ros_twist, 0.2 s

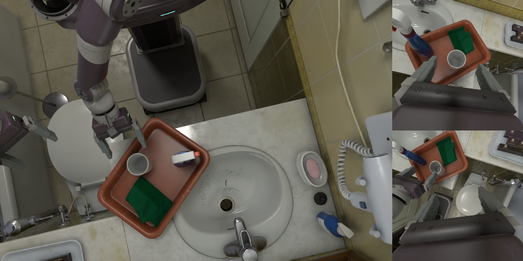R 418 -325 333, 37 23 -90, 48 -88 -2, 94. L 454 -138 192, 70 7 -71, 8 -100 -1, 94. Camera 521 62 1078, -8 1 -100, 23 97 -1

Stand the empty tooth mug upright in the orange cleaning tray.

right_twist: {linear: {x: 0.000, y: 0.000, z: 0.000}, angular: {x: 0.00, y: 0.00, z: 0.00}}
right_gripper: {position: 0.094}
left_twist: {linear: {x: -0.003, y: -0.002, z: 0.007}, angular: {x: 0.00, y: 0.00, z: 0.00}}
left_gripper: {position: 0.094}
